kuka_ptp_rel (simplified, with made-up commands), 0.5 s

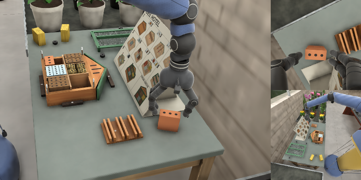R joints 89 56 -122 57 -61 16 -49, 792 -781 86, 0 0 -100, -81 59 0, 86, tips 0 -55 177, 15 53 178, -15 53 178. Torso joints 907. Base. Camera 281 -1409 754, 40 69 -60, 89 -45 7

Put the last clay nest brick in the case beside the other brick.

PTP_REL {A1 -1.47, A2 -0.60, A3 0.23, A4 -1.06, A5 1.05, A6 0.25, A7 0.00}
GRIP(69.6)
SET_thumb({thumb_x 0.0, thumb_y 7.4, thumb_z -1.0})
SET_index({index_x 0.0, index_y -8.1, index_z -3.0})
SET_middle({middle_x 0.0, middle_y -8.0, middle_z -3.0})
